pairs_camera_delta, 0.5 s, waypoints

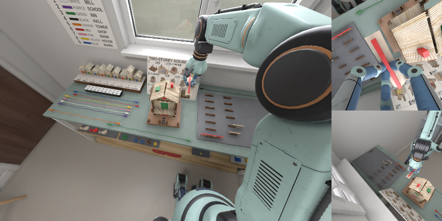R 134 -144 591, -5 54 84, -41 -78 48, 3, tips 0 -9 146, 12 7 148, -6 1 145. Base. Camera 1478, 0 -54 -84

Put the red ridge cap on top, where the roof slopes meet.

position x=-109 y=-19 z=+22 rotation rx=+0.3 ry=-2.2 rz=-1.9 grip=-3 thumb thumb_x=+0 thumb_y=+12 thumb_z=-6 index index_x=-20 index_y=-13 index_z=-12 middle middle_x=+15 middle_y=-6 middle_z=-9 | base forward=+0 left=+0 turn_left=+0.0
